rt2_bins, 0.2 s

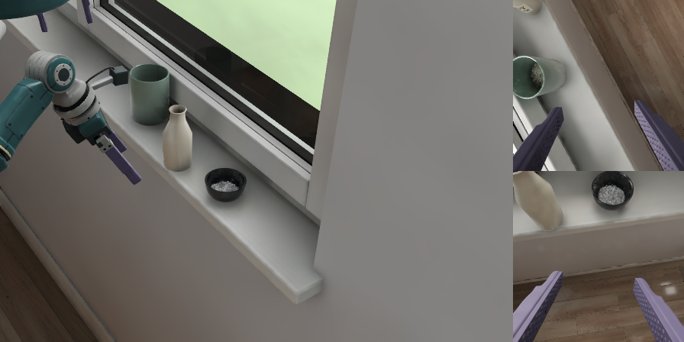R 265 -364 113, 49 -8 -87, -23 -97 -4, 80. L 338 3 214, 8 -23 -97, -90 39 -17, 80. Camera -210 -1263 843, 53 61 -59, 79 -61 7

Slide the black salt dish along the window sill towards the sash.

0 128 128 117 128 128 128 0 128 128 117 128 128 128 0
